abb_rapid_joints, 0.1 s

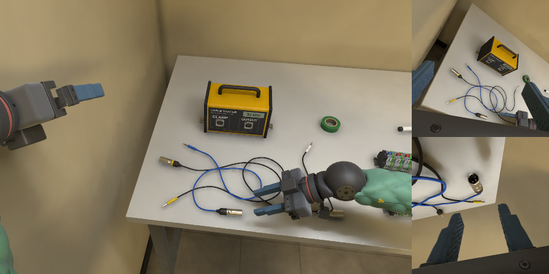R joints -41 47 10 136 -123 34 -19, 458 -341 76, 66 50 -56, -61 80 0, 44. L joints 38 3 -20 123 -130 98 20, 695 -70 447, 37 -76 -54, -69 -61 39, 110. Torso joints 827. Camera 284 58 775, 45 -50 -74, -74 -67 1
T_ROB_R: MoveAbsJ [-41.3,47.4,10.0,136.1,-123.1,34.3,-19.0], vmax, fine, tool0;
T_ROB_R: g_MoveTo 44.0;
T_ROB_L: MoveAbsJ [38.2,2.8,-20.2,123.0,-130.3,97.8,20.2], vmax, fine, tool0;
T_ROB_L: g_MoveTo 110.0;
Set_torso [827.4];

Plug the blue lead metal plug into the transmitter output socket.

T_ROB_R: MoveAbsJ [-38.3,47.0,8.5,136.5,-126.6,39.9,-15.5], vmax, fine, tool0;
T_ROB_L: MoveAbsJ [38.2,2.8,-20.2,122.9,-130.2,97.8,20.2], vmax, fine, tool0;
